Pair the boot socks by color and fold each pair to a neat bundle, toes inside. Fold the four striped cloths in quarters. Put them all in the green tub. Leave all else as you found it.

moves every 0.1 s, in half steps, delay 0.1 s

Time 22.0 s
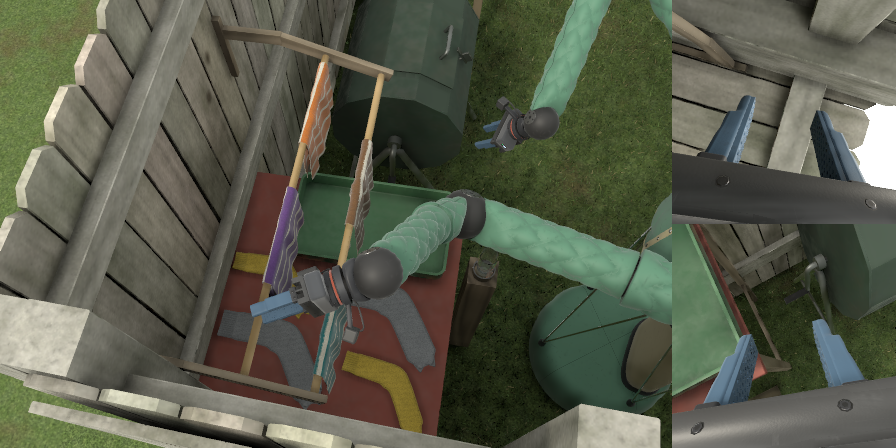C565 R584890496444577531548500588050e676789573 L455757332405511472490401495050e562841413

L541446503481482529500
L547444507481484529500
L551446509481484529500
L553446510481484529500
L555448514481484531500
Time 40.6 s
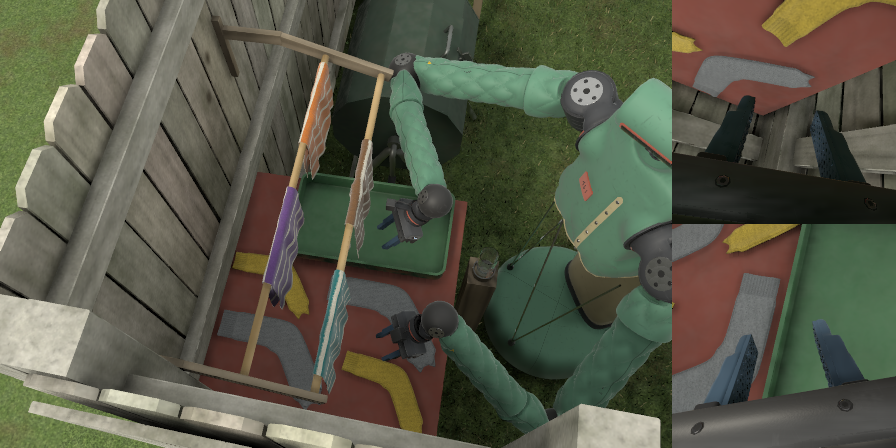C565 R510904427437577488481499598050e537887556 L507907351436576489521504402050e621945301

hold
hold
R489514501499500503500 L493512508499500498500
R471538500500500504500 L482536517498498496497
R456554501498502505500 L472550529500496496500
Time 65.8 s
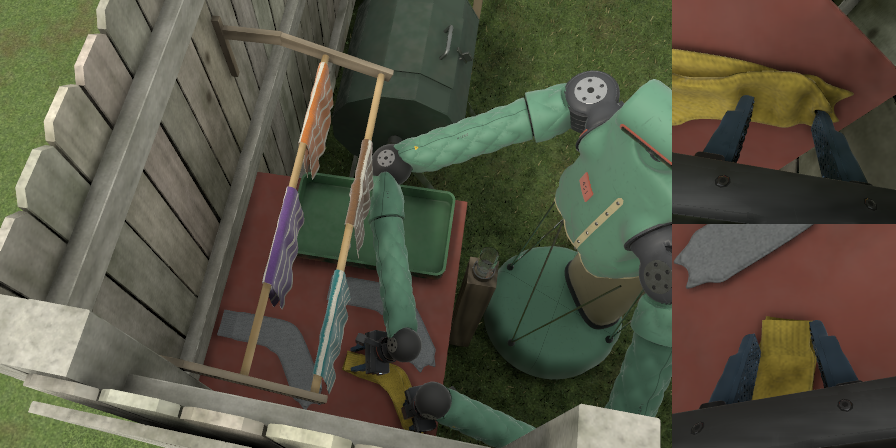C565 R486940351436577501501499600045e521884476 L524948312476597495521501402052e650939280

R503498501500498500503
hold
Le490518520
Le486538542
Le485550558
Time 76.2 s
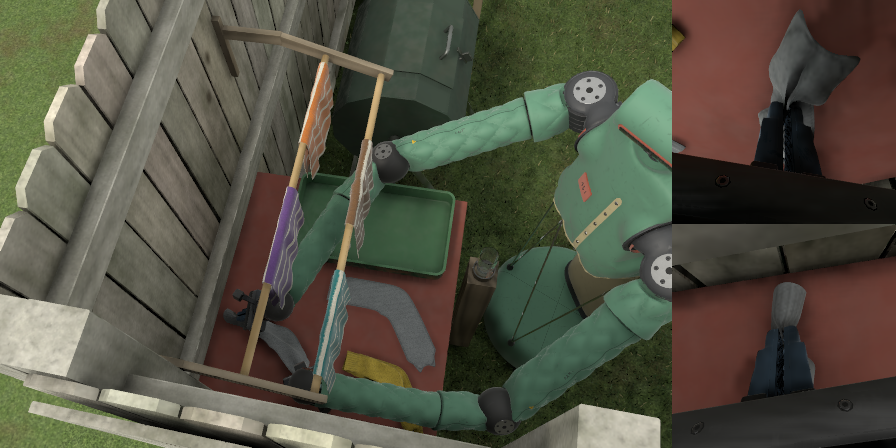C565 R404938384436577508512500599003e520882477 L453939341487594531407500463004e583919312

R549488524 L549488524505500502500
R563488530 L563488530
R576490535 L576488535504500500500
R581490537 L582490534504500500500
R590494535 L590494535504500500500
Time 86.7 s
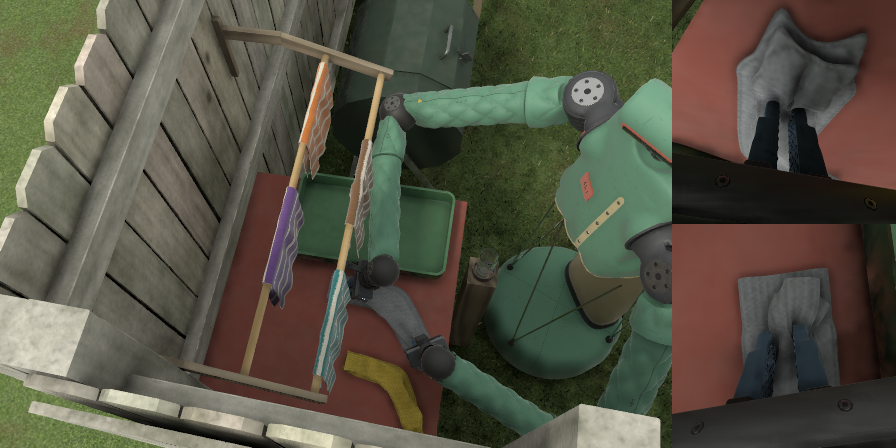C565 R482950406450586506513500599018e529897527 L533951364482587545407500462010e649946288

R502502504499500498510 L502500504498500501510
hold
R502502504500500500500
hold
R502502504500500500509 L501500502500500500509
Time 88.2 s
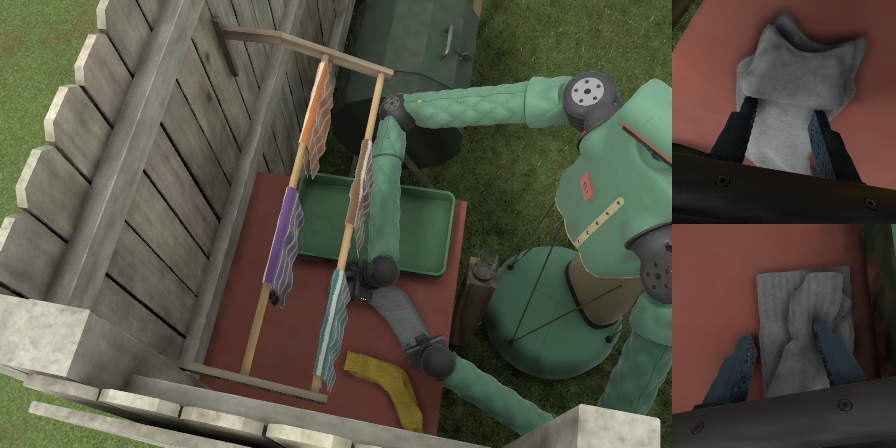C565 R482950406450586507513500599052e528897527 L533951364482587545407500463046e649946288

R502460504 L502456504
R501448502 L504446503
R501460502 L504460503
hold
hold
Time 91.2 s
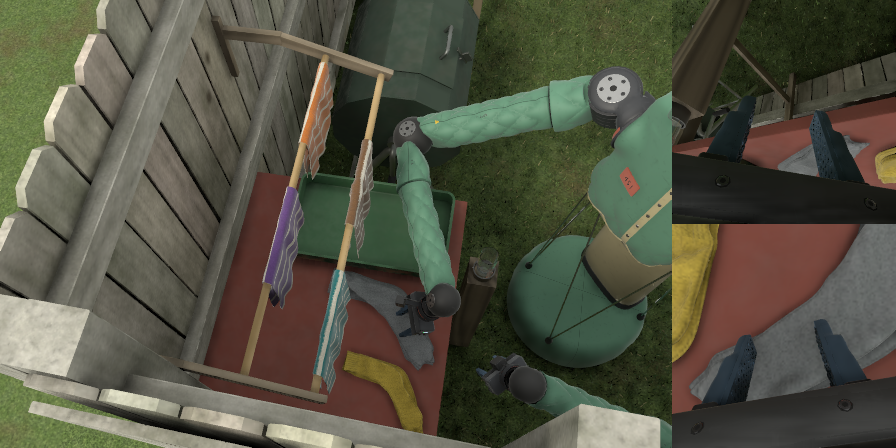C565 R520941375450586495491500600052e538893503 L579941345472587540418499443049e705943293

R498502501
hold
R504496503500498500500
R508496498505486496500
R511496495510472493497
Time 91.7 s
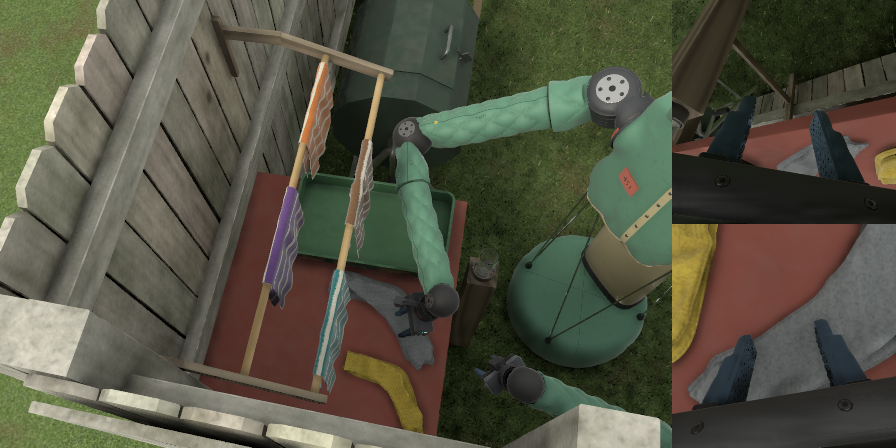C565 R520942375451587495489500599052e538893503 L578942345472587540418500443049e705944293

R511498490511464490500
R511498490511464490500
R511498490511464490500
R511498490513464490500
R512500492513464490500
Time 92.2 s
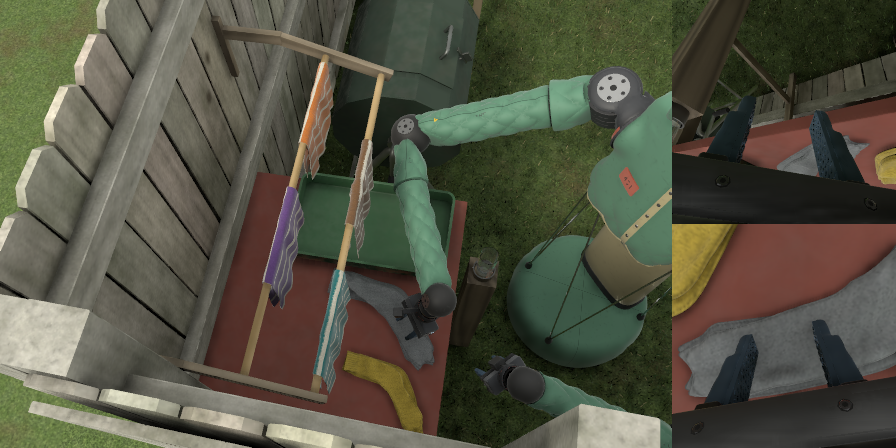C565 R523942372460591490459491591049e536890503 L578942345472587540418500443049e705944293

R511498490511464490496
R513498490510464489500
R513498490510464489500
R511500490513464490500
R511500490513464490500
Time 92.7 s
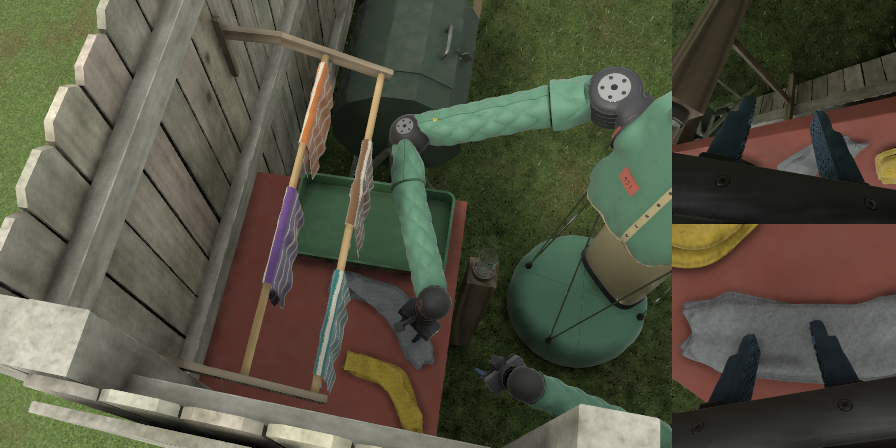C565 R526943369472595490431488571045e535886501 L578942345472587540418500443049e705944293

R513498490511466490500
R512498492511464490496
R512500492511464490500
R511500490511464490495
R511500490513464490500
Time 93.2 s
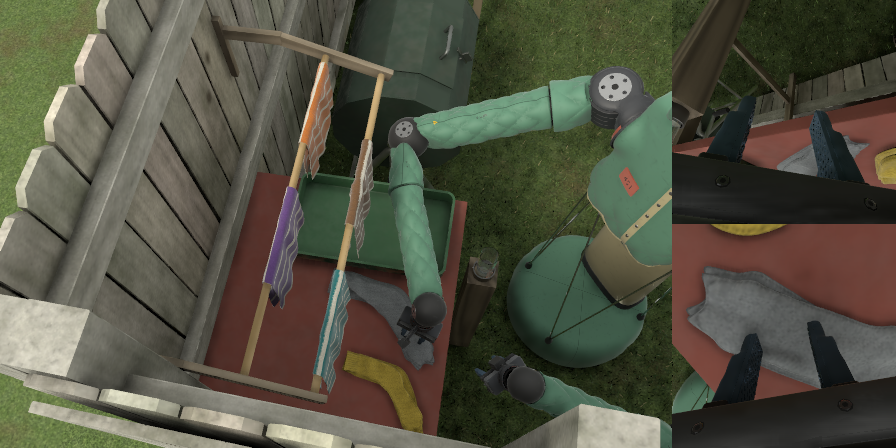C565 R528943366483598493411488544040e534883496 L578942345472587540418500443049e705944293

R511498490513466490500
R511498490511464490500
R511500490511464490497
R511500490511464490500
R509500491513464490500
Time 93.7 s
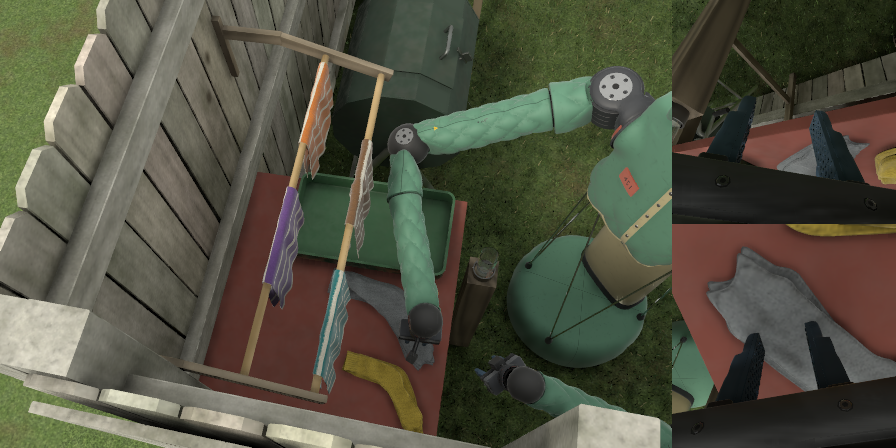C565 R531944363492600500401492515037e534880489 L578942345472587540418500443049e705944293

R508498489513464490500
R510500489512466492500
R510504489512468497500
R509508487511468499497
R505510487512468501500
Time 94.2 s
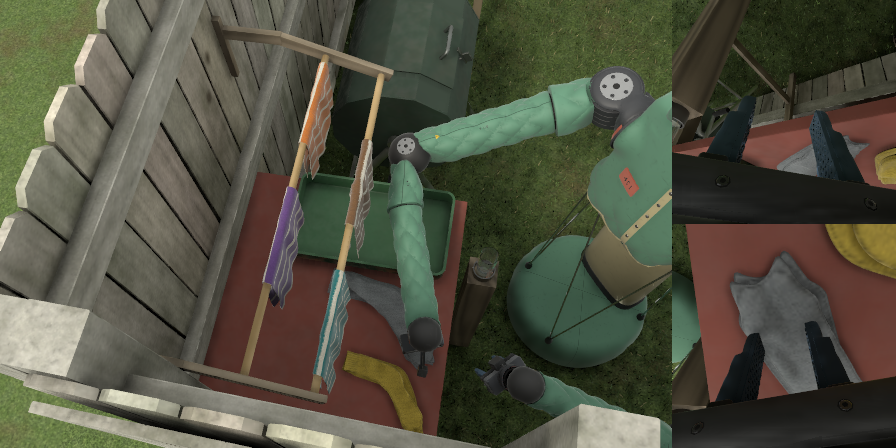C565 R533945359497599511402500481037e534878481 L578942345472587540418500443049e705944293

R502514490511470504500
R503516496508480503500
R503516501
R502516504500500500500
R502514504
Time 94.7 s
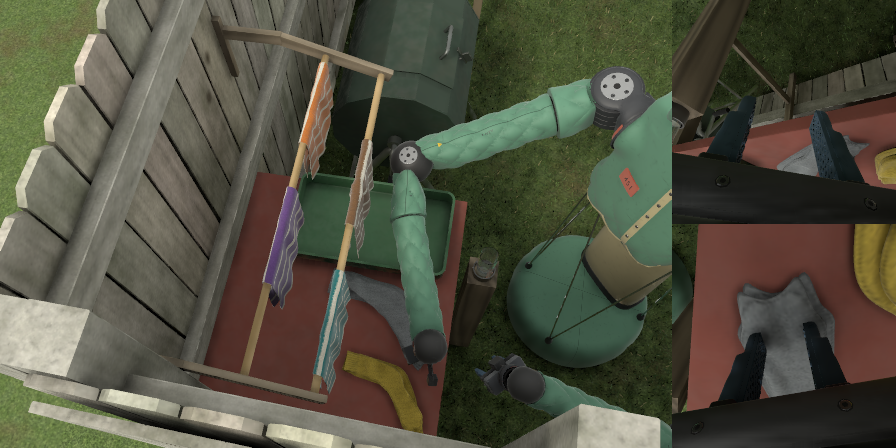C565 R534950357494598517407500464034e535877474 L578942345472587540418500443049e705944293

R501508502
hold
hold
hold
hold
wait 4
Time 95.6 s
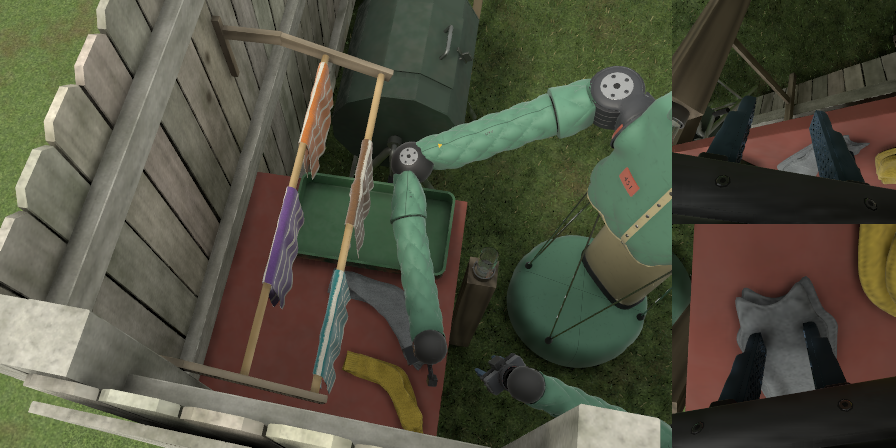C565 R534951357494598517407500464034e535878473 L578942345472587540418500443049e705944293

R502500504500500500490
R502500504500500500490
R501500502498500501490
R501500502498500501504
hold
R502500504500500500490
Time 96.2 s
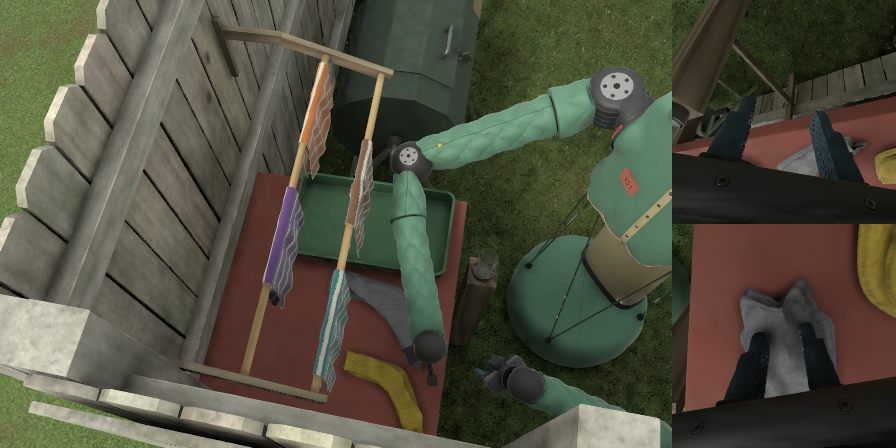C565 R534951357493598516407499464028e535878474 L578942345472587540418500443049e705944293

R502500504500500500490
R502500504500500500490
hold
R501500502500500500504
hold
hold
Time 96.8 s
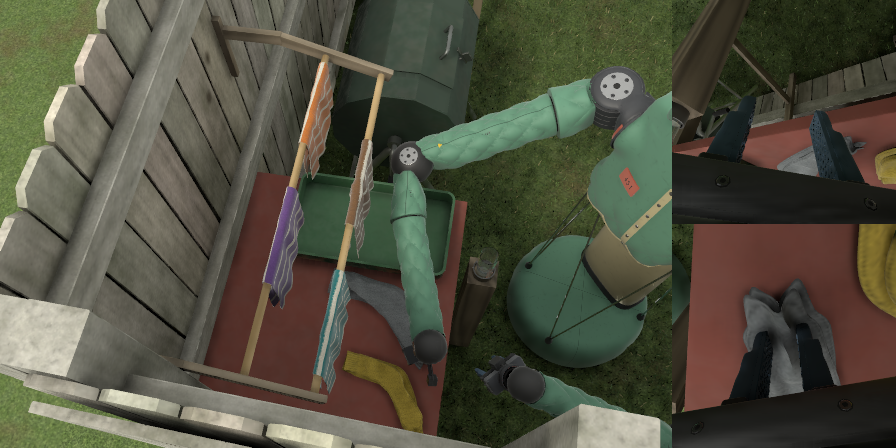C565 R534951357493598516407500464023e535878474 L578942345472587540418500443049e705944293

R502500504500502500490
R502500504500502500490
R502502504500500500490
R501500502500500500504
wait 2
R504500503500500500497
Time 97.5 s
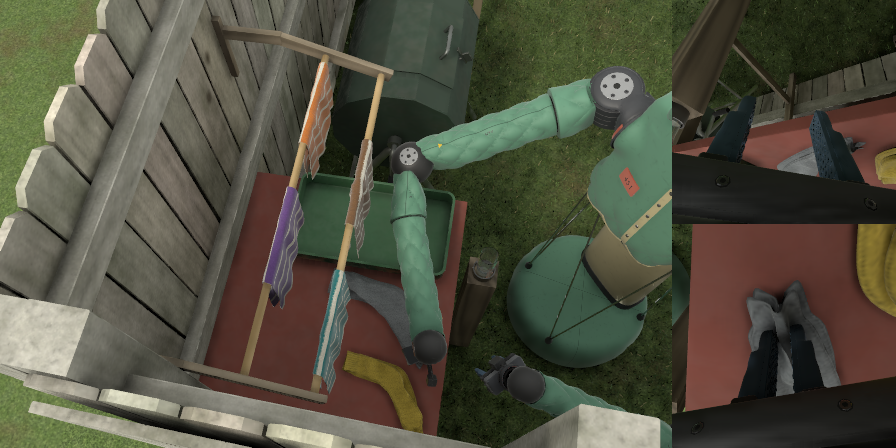C565 R533951357494598517406500465013e535878473 L578942345472587540418500443049e705944293

hold
hold
hold
R501500502498500501496
hold
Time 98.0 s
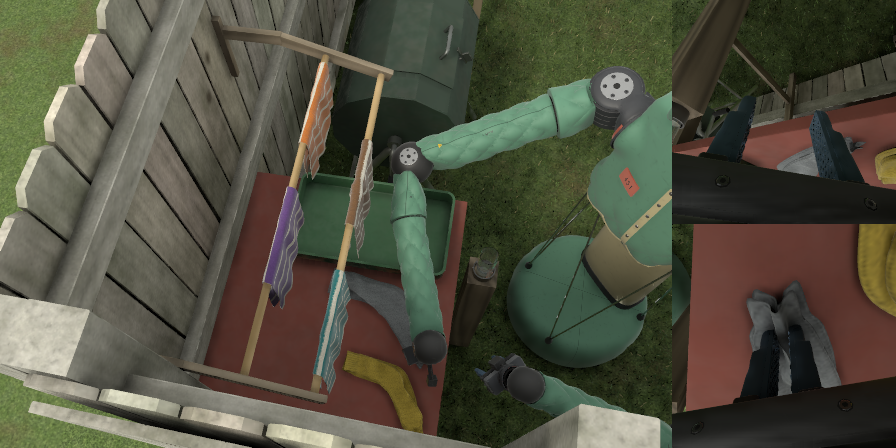C565 R534951357494598517406500465006e535878473 L578942345472587540418500443049e705944293

hold
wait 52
R501480506489496496500
R500460509479494492500
R494448516473492489500
R493448519473492489500
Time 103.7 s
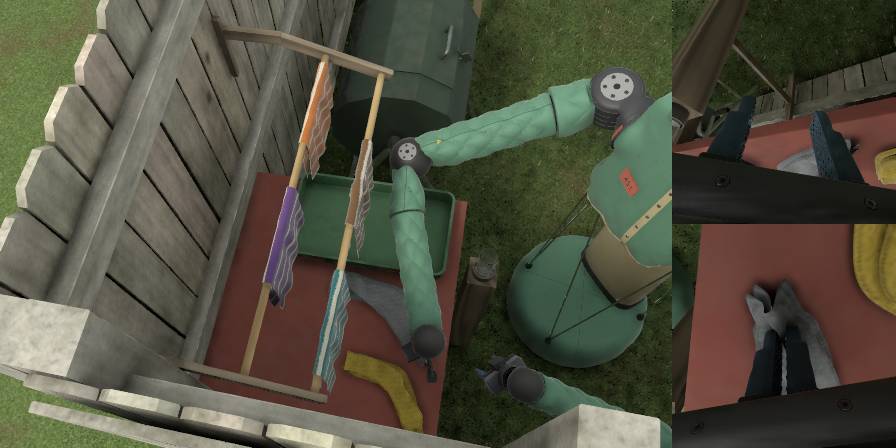C565 R533948358496599509407499463006e534878479 L578942344472587540418500443049e705944293

R490450525473492489500
R487454528474492488500
R484460532474494488500
R485462534475494490500e504508565
R490476525484496494500e503504539
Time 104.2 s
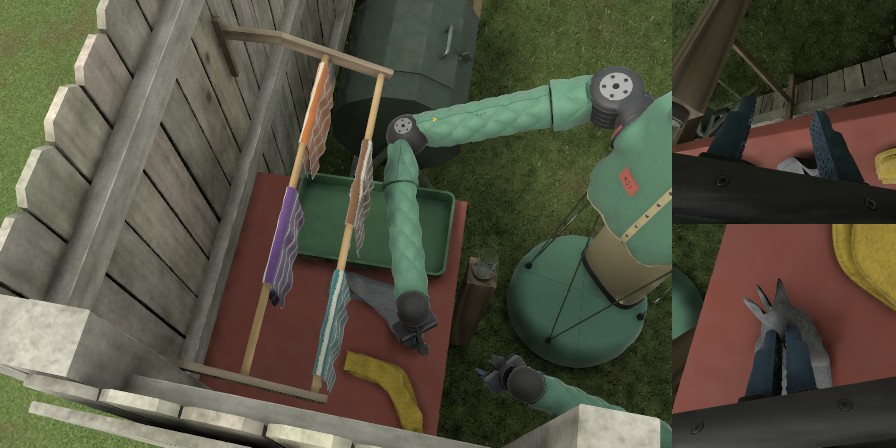C565 R531937363506599488410500456006e533878498 L578942345472587540418500443049e705944293

R496488511494498496500
hold
hold
hold
hold
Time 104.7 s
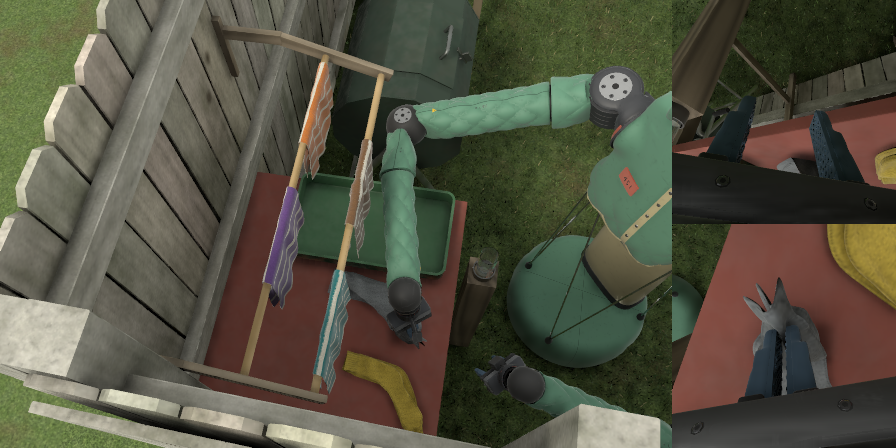C565 R528933366510597479411500454006e533878504 L578942345472587540418500443049e705944293

R504498503
R504498503
hold
hold
R493486519489496496500
R484478536480494490500
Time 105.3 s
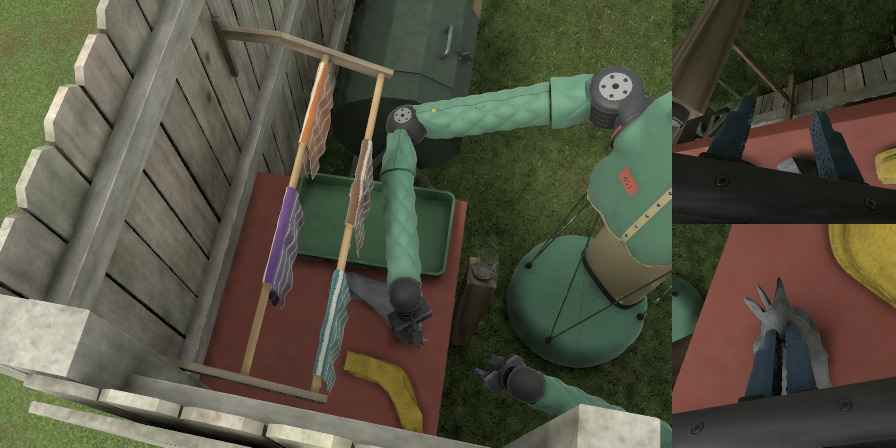C565 R529933366510597480411500454006e533878504 L578942345472587540418500443049e705944293

R476476551473492486500
R477482550473492486500
R476488549473492486490
R477494546476492487500
R477500544476492487500
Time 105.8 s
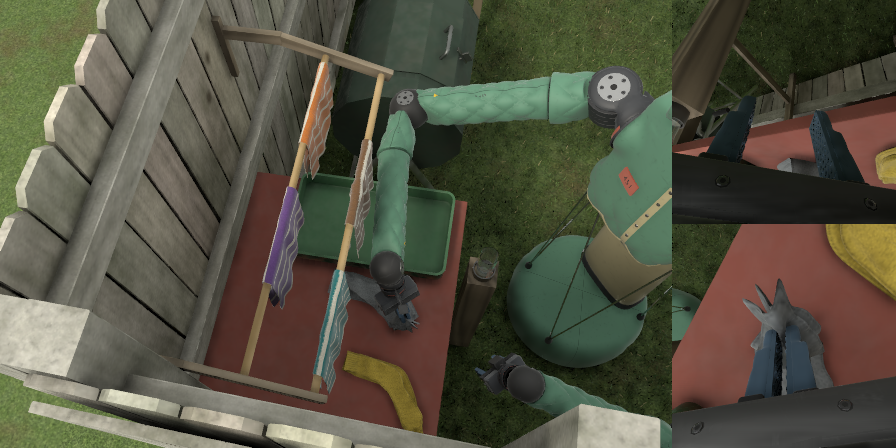C565 R523929377523589461414500449006e537883522 L578942345472587540418500443049e705944293

R478502543475492485500
R482510542477492484500
R482514537477492484500
R485518534477492484500
R487520528477494484500
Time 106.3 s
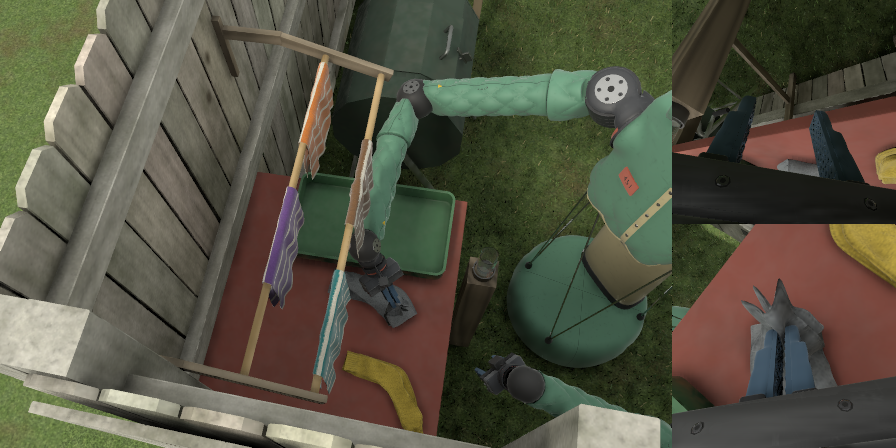C565 R517931387537576446418500443005e542891535 L578942345472587540418500443049e705944293

R491526522477494484500
R493528519476492482500
R495530513476492482500
R499528507479492483500
R501516502487496491500
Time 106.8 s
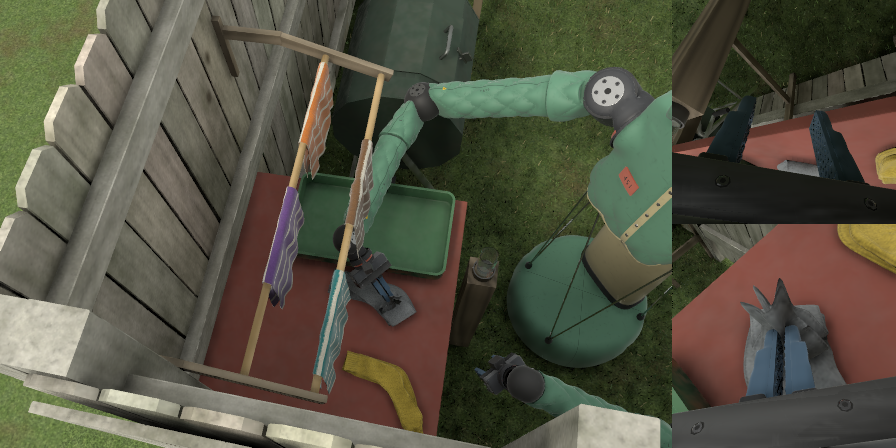C565 R514937393550558436421500438005e548903539 L578942345472588540418500443049e705944293

R503504501
hold
hold
hold
hold
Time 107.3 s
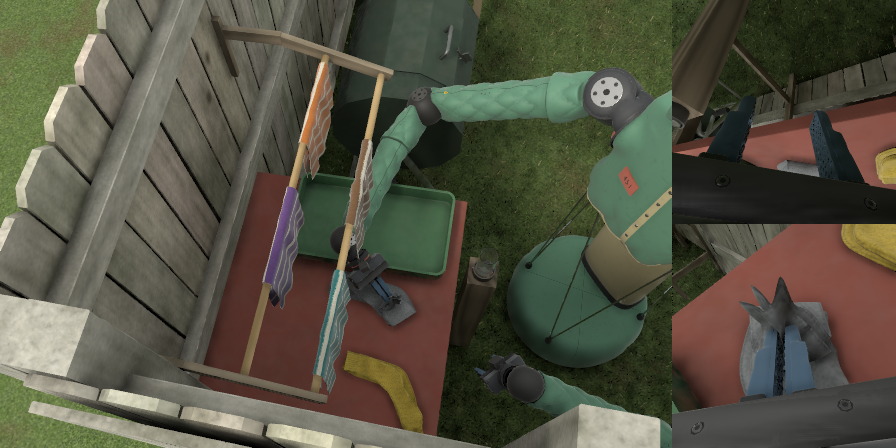C565 R514941394555550433423500436005e550906538 L578942345472588540418500443049e705944293

R500498500
R501498497500498500500
hold
hold
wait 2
R486496513500496500500
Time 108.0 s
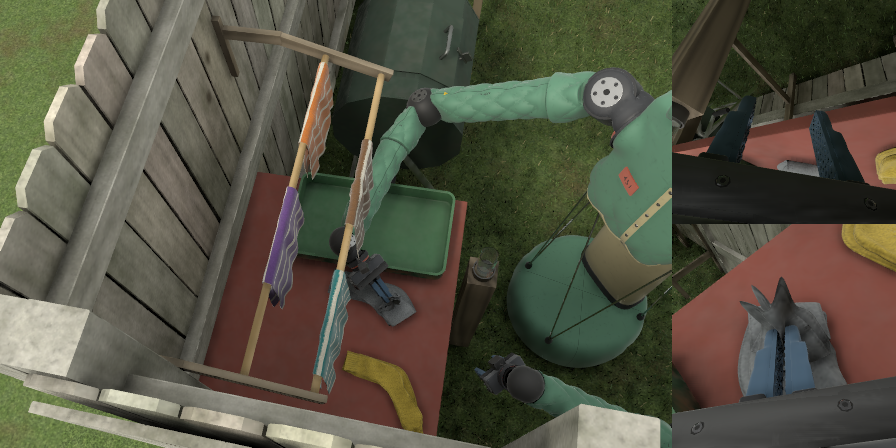C565 R514941393556550434423500436005e550906537 L578942345472588540418500443049e705944293

R473496524500492500500
R470496525500490500500
R480496518500492500510e489494476
R485496511e491494480
R493498508500498500517
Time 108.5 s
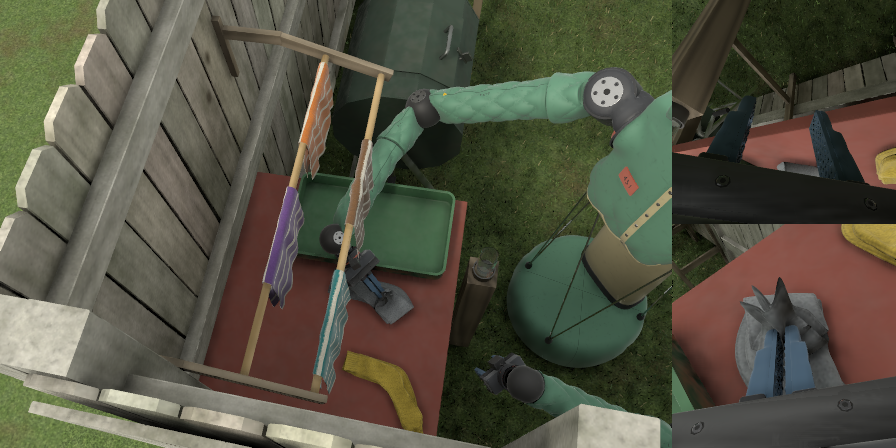C565 R508941397560550437427500431013e549905536 L578942345472588540418500443049e705944293

hold
R501498502501500502506
hold
hold
R497494504
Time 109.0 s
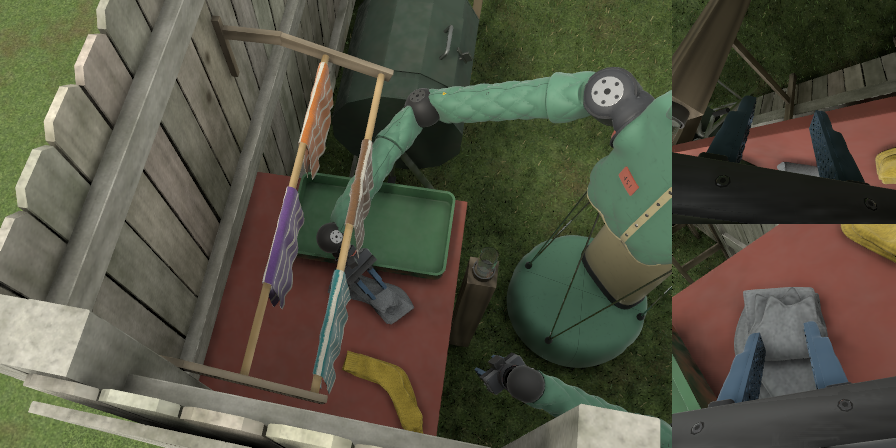C565 R506941399560550438428500431036e548904535 L578942345472588540418500443049e705943293

R488492508
R476486514
R466482521
R454476528
R452474529
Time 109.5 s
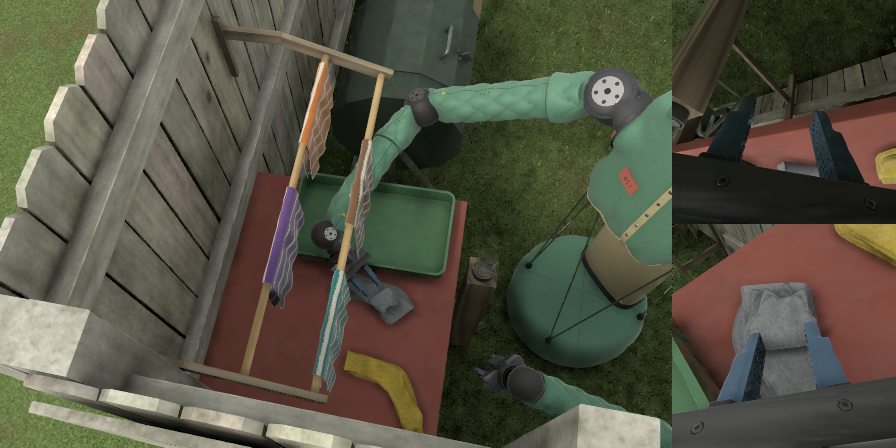C565 R501939401560550437428500431036e547903535 L578942345472588540418500443049e705943293

R467482520
R490492507
hold
hold
hold
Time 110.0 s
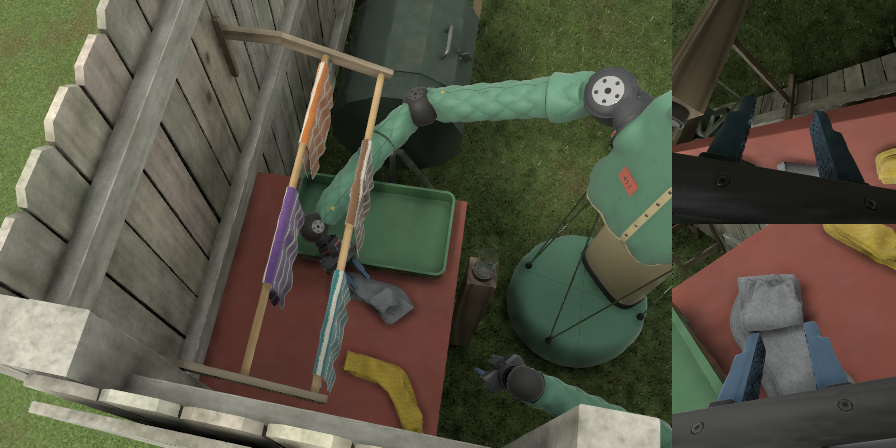C565 R494936405560550438428500431036e546901534 L578942345472588540418500443049e705943293

R484502508506490508500
R466506516512480516500
R458508520516476521500
R461512521517476523503
R465510519517476523500
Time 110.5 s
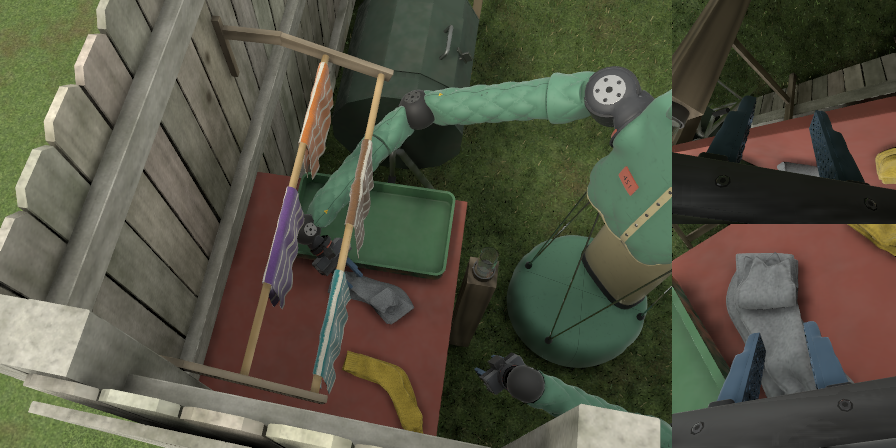C565 R489937407561558446434499425036e543897528 L578942345472588540418500443049e705943293

R468510517516476521500
R470512516517476523500
R472514515517476523500
R475516516513478518500
R477516513507480514500
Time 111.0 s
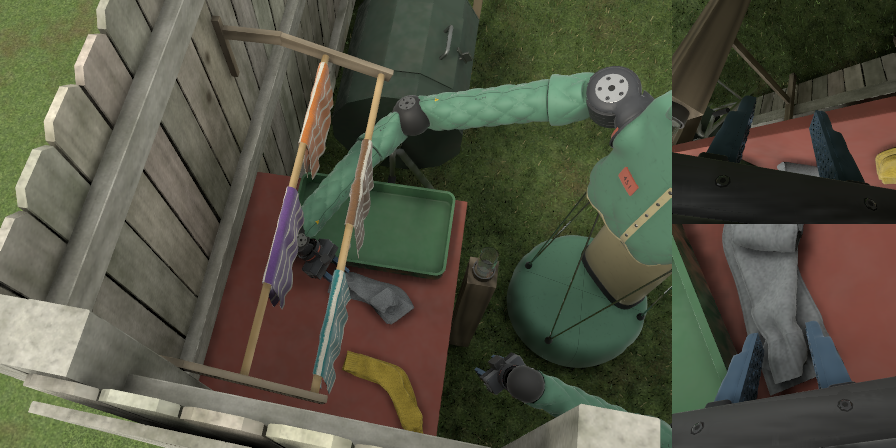C565 R479942412556577471454499411039e538889518 L578942345472588540418500443049e705943293

R481518511505480511497
R486518509505482511500
R493518503503488507500
R499516503
R503516501
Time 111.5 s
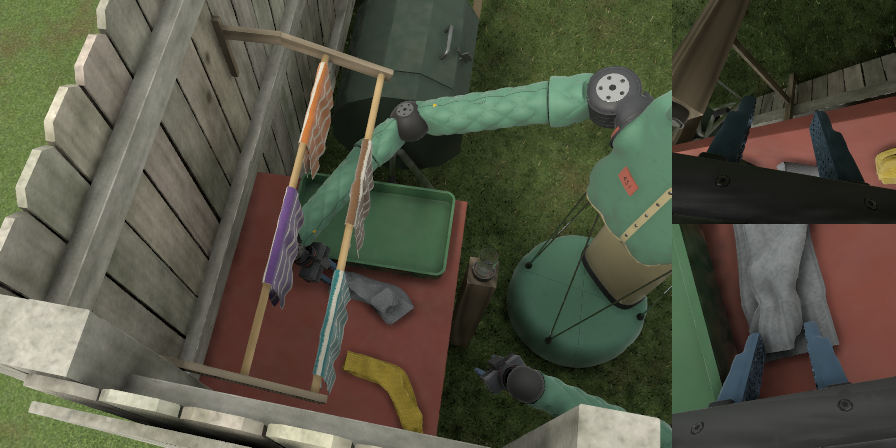C565 R474947414552584483469500405036e536887512 L578942345472588540418500443049e705943293

R503514501
R503508501
hold
hold
R503500501500500500495
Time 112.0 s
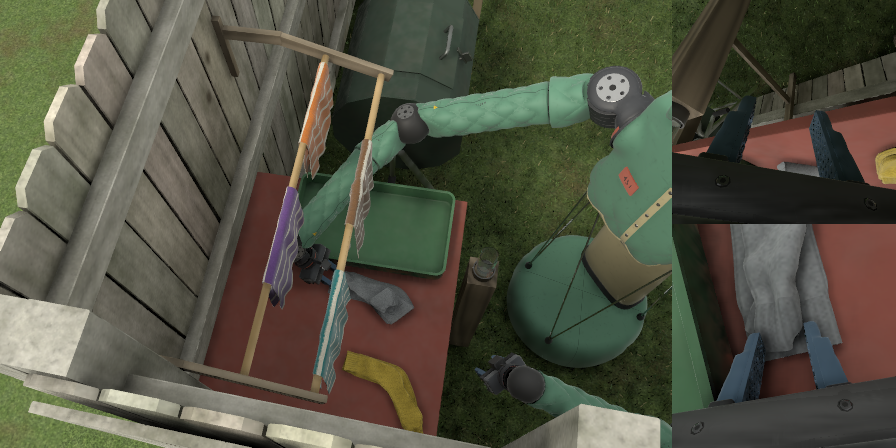C565 R474950414552584483469500405036e536888511 L578942345472588540418500443049e705943293

hold
hold
R503500501498500501497
hold
hold
R503500501501500502494
